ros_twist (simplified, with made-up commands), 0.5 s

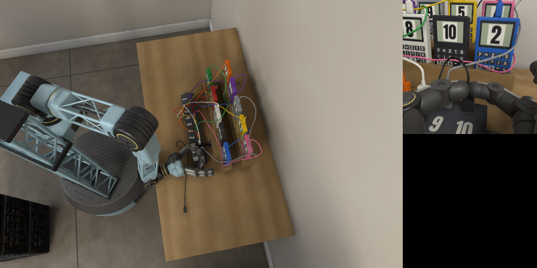R 183 -662 74, 70 -71 4, -71 -71 1, 0, tips 0 -13 158, 30 95 177, 0 7 161, -30 95 176. Base. Camera -186 -817 1420, 32 14 -94, 39 -92 0

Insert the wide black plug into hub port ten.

twist: {linear: {x: -0.001, y: 0.000, z: 0.009}, angular: {x: 0.00, y: 0.00, z: 0.00}}
gripper: {position: 0.000}
thumb: {thumb_x: 0.000, thumb_y: 0.000, thumb_z: 0.000}
index: {index_x: 0.000, index_y: 0.000, index_z: 0.000}
middle: {middle_x: 0.000, middle_y: 0.000, middle_z: 0.000}
ring: {ring_x: 0.000, ring_y: 0.000, ring_z: 0.000}
cmd_vel: {linear: {x: 0.000, y: 0.000}, angular: {z: 0.000}}
